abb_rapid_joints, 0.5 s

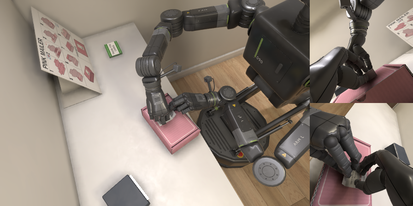R joints 93 24 -76 78 101 -69 -33, 559 -17 79, 0 -2 -100, 12 99 -2, 16, tips 15 31 124, 24 61 125, 7 62 124, -10 40 66, -22 39 60. L joints 66 22 -88 121 -37 -88 84, 513 -23 94, 84 -13 -53, -52 8 -85, 3, tips 15 -34 125, 24 -53 125, 6 -52 125, -10 -43 56, -22 -42 51. Torso joints 184. Base. Camera 696 302 781, -16 -48 -86, -92 40 -5
T_ROB_R: MoveAbsJ [93.1,24.4,-76.0,77.6,100.7,-69.3,-33.2], vmax, fine, tool0;
T_ROB_R: g_MoveTo 15.5;
T_ROB_R: Set_thumb [14.8,31.0,124.1];
T_ROB_R: Set_index [23.7,61.2,124.5];
T_ROB_R: Set_middle [6.6,61.8,124.3];
T_ROB_R: Set_ring [-10.3,40.1,66.3];
T_ROB_R: Set_little [-21.7,39.2,59.9];
T_ROB_L: MoveAbsJ [66.0,22.0,-88.2,121.3,-37.0,-87.8,84.0], vmax, fine, tool0;
T_ROB_L: g_MoveTo 3.2;
T_ROB_L: Set_thumb [15.4,-33.8,124.9];
T_ROB_L: Set_index [23.9,-52.6,125.0];
T_ROB_L: Set_middle [5.9,-51.5,124.5];
T_ROB_L: Set_ring [-10.1,-43.1,55.9];
T_ROB_L: Set_little [-21.7,-42.0,50.9];
Set_torso [184.1];
Set_base [0.0,0.0,0.0];

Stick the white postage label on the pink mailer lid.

T_ROB_R: MoveAbsJ [92.5,24.3,-76.6,77.5,100.3,-69.2,-33.6], vmax, fine, tool0;
T_ROB_R: g_MoveTo 20.5;
T_ROB_R: Set_thumb [15.3,30.4,124.8];
T_ROB_R: Set_index [24.7,67.1,126.6];
T_ROB_R: Set_middle [6.6,64.6,126.4];
T_ROB_R: Set_ring [-9.7,40.1,66.3];
T_ROB_R: Set_little [-21.4,39.1,60.1];
T_ROB_L: MoveAbsJ [66.2,21.6,-87.7,122.6,-36.6,-88.9,82.6], vmax, fine, tool0;
T_ROB_L: g_MoveTo 29.9;
T_ROB_L: Set_thumb [15.3,-21.2,123.0];
T_ROB_L: Set_index [23.9,-67.3,125.2];
T_ROB_L: Set_middle [5.8,-66.8,125.3];
T_ROB_L: Set_ring [-10.0,-39.5,60.3];
T_ROB_L: Set_little [-20.8,-39.8,57.3];
